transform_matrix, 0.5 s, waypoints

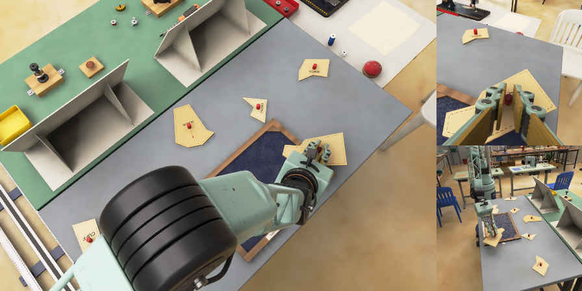R 637 -822 98, 64 -47 -61, -59 -81 0, 12. Base. Camera 208 -509 1121, 42 -1 -91, -8 -100 -3
matrix: 0.494 -0.591 0.638 0.637 -0.359 -0.807 -0.469 -0.822 0.792 0.003 -0.610 0.098; gripper: 0.012
base: 0.000 0.000 0.000

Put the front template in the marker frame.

matrix: 0.276 -0.898 0.344 0.524 -0.561 -0.441 -0.700 -0.649 0.780 0.000 -0.625 0.093; gripper: 0.000
